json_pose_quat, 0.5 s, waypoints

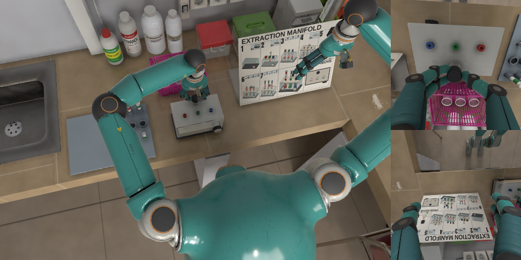R 386 -333 386, 0 1 -100, 0 100 1, 126, tips 0 -75 146, 12 74 147, -12 74 147. L 501 37 159, 1 0 -100, 1 100 0, 19, tips 0 18 145, 12 -18 146, -12 -18 146. Base. Camera -47 169 1156, 38 -10 -92, -23 -97 1
{"right": {"position": [0.386, -0.333, 0.386], "rotation": [0.001, 0.000, -1.000, -0.005], "gripper": 0.126, "thumb": [0.000, -0.075, 0.146], "index": [0.012, 0.074, 0.147], "middle": [-0.012, 0.074, 0.147]}, "left": {"position": [0.501, 0.037, 0.159], "rotation": [0.003, 0.003, 1.000, -0.002], "gripper": 0.019, "thumb": [0.000, 0.018, 0.145], "index": [0.012, -0.018, 0.146], "middle": [-0.012, -0.018, 0.146]}, "base": [0.000, 0.000, 0.000]}

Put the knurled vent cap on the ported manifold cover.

{"right": {"rotation": [-0.001, 0.000, -1.000, 0.000]}, "left": {"position": [0.505, 0.037, 0.154], "rotation": [-0.004, 0.343, 0.939, -0.004], "gripper": 0.004, "thumb": [0.000, 0.006, 0.141], "index": [0.012, -0.009, 0.144], "middle": [-0.012, -0.009, 0.144]}}
